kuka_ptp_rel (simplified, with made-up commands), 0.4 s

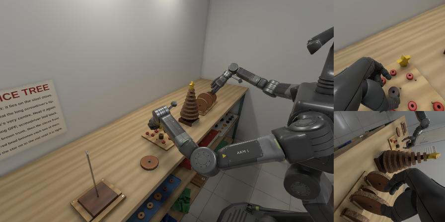R joints 64 54 -36 65 102 -82 -104, 587 -398 164, 53 4 -85, -7 100 1, 28, tips 15 25 124, 24 68 125, 6 68 125, -10 40 66, -22 39 60. L joints 60 26 -40 66 61 -63 18, 657 157 82, -7 -40 -92, -99 17 0, 26, tips 15 -18 124, 16 -75 125, 6 -43 74, -10 -40 66, -22 -39 60. Torso joints 266. Base. Camera 125 824 646, 53 -71 -46, -80 -60 2

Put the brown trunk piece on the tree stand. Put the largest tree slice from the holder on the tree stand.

R: PTP_REL {A1 0.33, A2 -1.61, A3 -0.57, A4 -2.69, A5 -1.25, A6 0.44, A7 -1.93}
L: PTP_REL {A1 0.02, A2 -0.03, A3 0.00, A4 -0.08, A5 0.01, A6 0.01, A7 -0.04}
